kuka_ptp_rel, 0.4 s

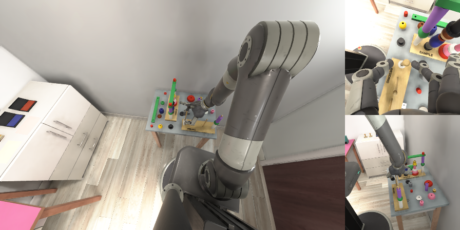R joints -15 29 -7 131 43 50 -77, 395 199 132, -19 49 -85, 92 39 2, 46, tips 0 -36 175, 30 117 163, 0 34 178, -30 123 158. Torso joints 769. Camera 3 177 870, 45 15 -88, 31 -95 0

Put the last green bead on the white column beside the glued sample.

PTP_REL {A1 -6.19, A2 -11.65, A3 -1.47, A4 -1.66, A5 -12.68, A6 6.01, A7 15.72}
GRIP(47.4)
SET_index({index_x 0.0, index_y 4.0, index_z -3.3})
